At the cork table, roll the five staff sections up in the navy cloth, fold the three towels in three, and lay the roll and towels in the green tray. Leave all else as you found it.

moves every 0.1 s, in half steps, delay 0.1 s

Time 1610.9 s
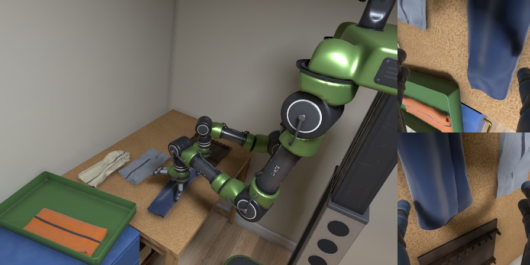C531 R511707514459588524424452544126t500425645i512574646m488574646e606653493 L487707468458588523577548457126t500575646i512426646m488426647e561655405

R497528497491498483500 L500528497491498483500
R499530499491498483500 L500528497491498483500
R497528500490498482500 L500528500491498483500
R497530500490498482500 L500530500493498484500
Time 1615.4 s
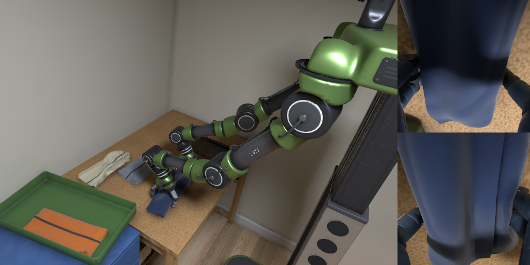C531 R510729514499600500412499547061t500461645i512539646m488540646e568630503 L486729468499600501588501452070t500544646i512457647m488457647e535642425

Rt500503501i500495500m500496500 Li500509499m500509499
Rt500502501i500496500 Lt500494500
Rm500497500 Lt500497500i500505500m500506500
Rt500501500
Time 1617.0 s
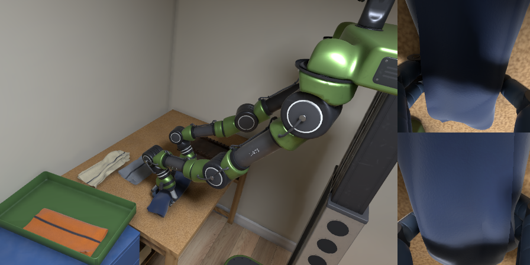C531 R510729514499600500412499547052t500465645i512534647m488535646e568630503 L486729468499600501588501452050t500534645i512467646m488467647e535642425

hold
hold
hold
hold
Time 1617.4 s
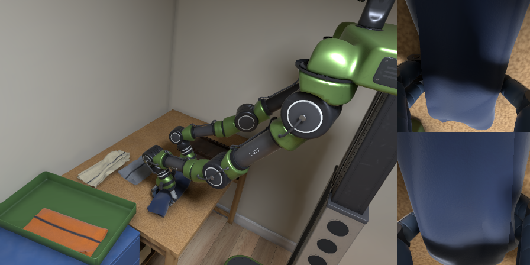C531 R510729514499600500412499547052t500465645i512534647m488535647e568630503 L486729468499600501588501452050t500534645i512467646m488467647e535642425

hold
hold
hold
hold
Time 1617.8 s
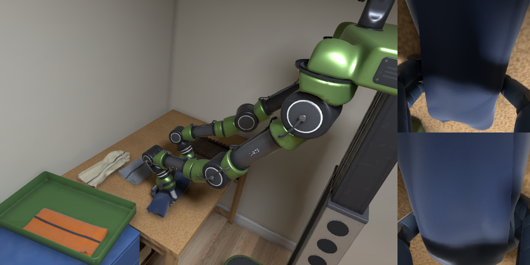C531 R510729514499600500412499547052t500465645i512534647m488535647e568630503 L486729468499600501588501452050t500534645i512467646m488467647e535642425

hold
hold
hold
hold
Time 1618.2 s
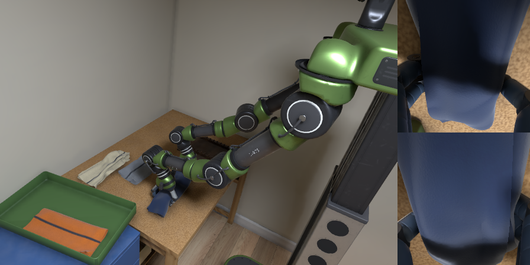C531 R510729514499600500412499547052t500465645i512534647m488535647e568630503 L486729468499600501588501452050t500534645i512467646m488466647e535642425

Rt500502500i500497500m500498500 Lt500498500i500502500m500502500
Rt500507499i500494499m500494499 Lt500493499i500506500m500506499
Rt500512498i500490499m500490499 Lt500488497i500510498m500510498
Rt500516497i500487498m500487498 Lt500485496i500513498m500513498
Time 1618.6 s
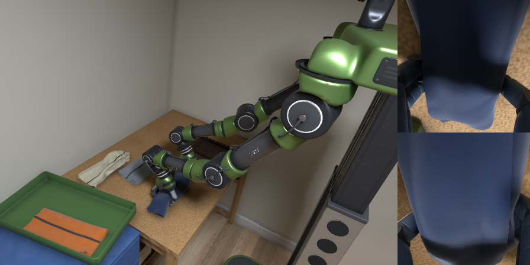C531 R510729514499600500412499547050t500466645i512533647m488534646e568630503 L486729468499600501588501452048t500532645i512468646m488467647e535642425

Rt500514497i500487498m500488498 Lt500486497i500512498m500513498
Rt500512497i500488498m500488498 Lt500487497i500511498m500513498
Rt500510497i500489498m500489498 Lt500490497i500510498m500511497
R504496499t500509498i500490498m500491498 Lt500491498i500510499m500511498
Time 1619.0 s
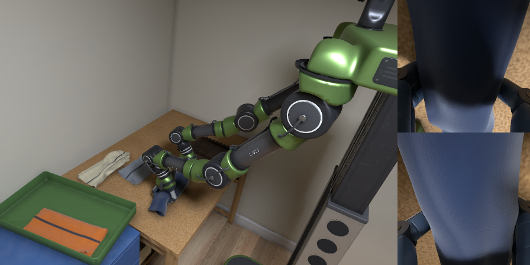C531 R510729514499600500412499547023t500481642i512521645m488522645e568630503 L486729468499600501588501452026t500520643i512478645m488476646e535642425

Ri500492498m500492498 Lt500491498i500509498
Rt500507499i500493498m500493499 Li500509498m500510498
Ri500493499m500493499 Lt500490497m500511497
Rt500507498i500493498 Li500509497
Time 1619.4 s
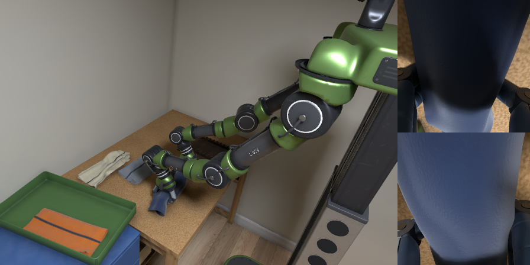C531 R510729514499600500412499547011t500487642i512515644m488515644e568630503 L486729468499600501588501452022t500518643i512481645m488478646e535642425

Rt500507498i500492498m500493498
Rt500508498i500492498m500492498 Lm500511497
hold
Rt500508497i500491497
Rt500509496m500492497
Ri500491497m500491497
Rt500509497
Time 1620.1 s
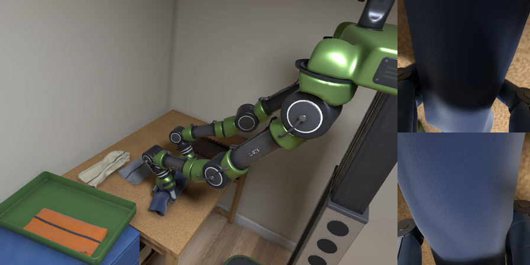C531 R510729514499600500412499547009t500487643i512513645m488514645e568630503 L486729468499600500588501452021t500518643i512481645m488479646e535642425

hold
hold
Ri500491497
Rt500510496
hold
Ri500490497
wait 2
R504494499m500491497 L503496500501498501500
R504492499501500501500 L503494500503498506500
R503488500503500503500 L503490500507498510500
R503484500503500506500 L503486500509498514500
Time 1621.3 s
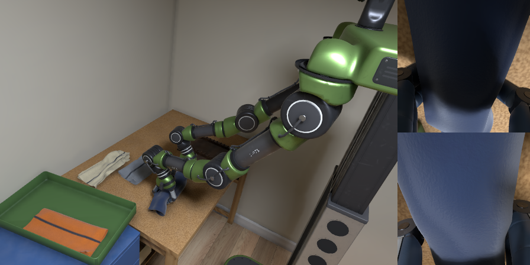C531 R510729514499600500412499547009t500488643i512513646m488514645e569631503 L486729468498600501588502453021t500518643i512481645m488479646e535643425

R501480501503500506500m500491497 L501482499510498516500
R503478500504500507500 L501478499510500516500
R501476501504500507500 L501478499509500514500m500511497
R503480500503500506500 L501480499509500511500
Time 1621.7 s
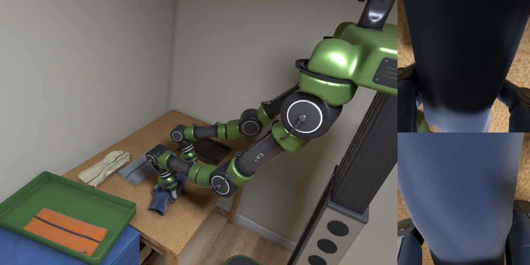C531 R510726514496600502412495547008t500488643i512513646m488513646e574636502 L486726468490599506588512454021t500518643i512481645m488479646e541647420

R501484501501500504500 L500484500
R500488500501500504500t500510496 L500488500503498506500
hold
R503496500i500490496 L503496500501500501500i500509498
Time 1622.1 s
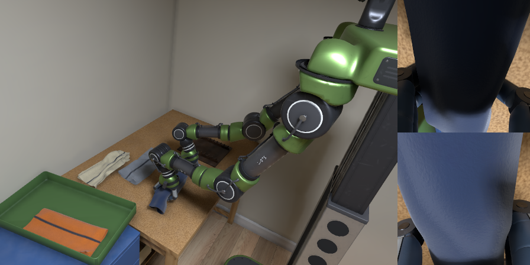C531 R509723514493600504412492547008t500488643i512513646m488513646e578639501 L485724468485598510587518455021t500518643i512481645m488479646e545649417

hold
Lt500490497
L501496499i500509497
Lm500512497
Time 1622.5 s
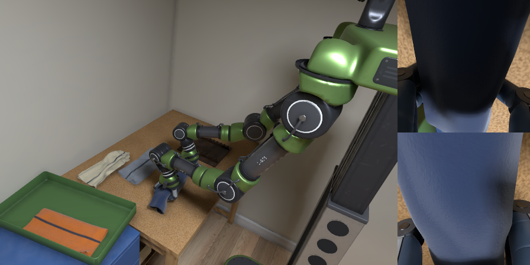C531 R510723514492600504412491547008t500488643i512513646m488514646e579639501 L486723468485598510587518455021t500518643i512482646m488479646e545649417

R501496499
Lt500489497
R501494499501500501500 L501494499500500503500
R501490501503500506500 L501492501501500504500m500512496
R501488501503500508500 L500488503503500506500i500510497
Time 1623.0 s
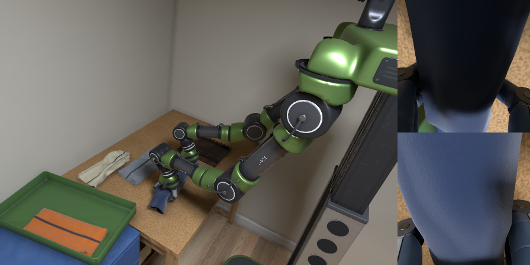C531 R509723514492600505412491547008t500488643i512513646m488514646e579639500 L485723468484598510587519455020t500518643i512482646m488479647e545649417

R499486501506500511500 L497486503504498507500
R497484503507498513500 L497482503503498508500
R493482504507498513500 L493482504503500508500
R493480507507498513500m500490496 L492480506503500508500
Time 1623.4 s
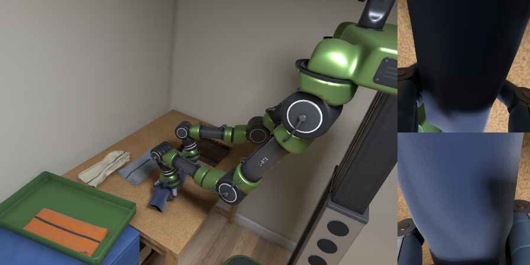C531 R508721515485599508413483546008t500488643i512513646m488514646e583642499 L484721469480597512587523456020t500518644i512482646m488479647e547650416

R490478507507500513500 L490480507504500510500
R490478507507500513500 L489478509504500510500
R489478509509500514500 L489478509504500510500
R489476509507498516500 L487476510503500508500
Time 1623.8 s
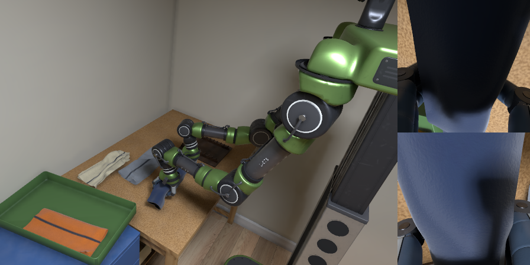C531 R506718516478597512414475545007t500488643i512513646m488513646e586644498 L482718470475596514585529456020t500518644i512482646m488479647e548651415

R487476510506498514500 L486476509503500508500
R487476510507500513500 L484476510503500508500
R483476511506500511500 L483476511503500508500
R483476511506500508500 L482474513
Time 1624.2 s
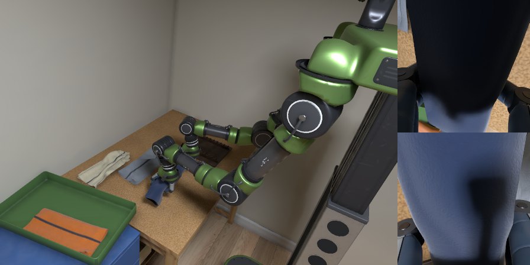C531 R503713518470594516417466543007t500489643i512513646m488513646e589646498 L479714472470594516583534457020t500518644i512482646m488479647e548650416

R479474513503500506500 L479472513503500506500
R476472516503500506500 L477472514503500506500
R475470517503500506500 L476472516503500506500
R473470519503500506500 L473470519503500506500
